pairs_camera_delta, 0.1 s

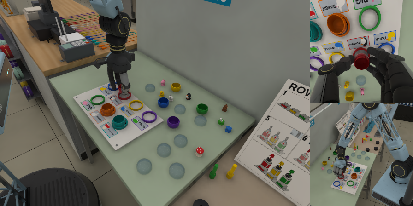R -148 -73 822, -4 74 67, -45 -61 65, 40, tips 0 -31 176, 30 24 177, 0 32 179, -30 27 177. Base. Camera 548, 2 -76 -65

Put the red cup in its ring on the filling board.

position x=+0 y=+1 z=+1 rotation rx=+0.1 ry=+0.0 rz=+0.0 grip=-15 thumb thumb_x=+0 thumb_y=+9 thumb_z=-2 index index_x=+0 index_y=+0 index_z=+0 middle middle_x=+0 middle_y=-11 middle_z=-3 ring ring_x=+0 ring_y=-2 ring_z=-1 | base forward=+0 left=+0 turn_left=+0.0
